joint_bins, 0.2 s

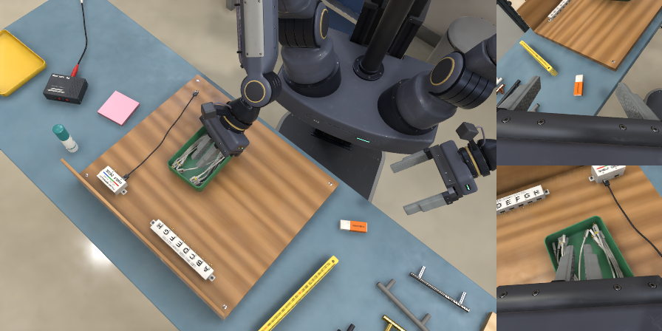R joints -4 16 3 125 88 -44 111, 472 -283 50, 56 -39 -73, -57 -82 0, 13. L joints 12 -6 1 132 54 39 42, 383 144 122, 49 -66 -57, -87 -30 -39, 110. Torso joints 440. Camera 803 -56 870, -40 -13 -91, -40 92 4

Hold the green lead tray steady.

129 132 127 129 122 129 135 30 128 128 128 128 128 128 128 255 128
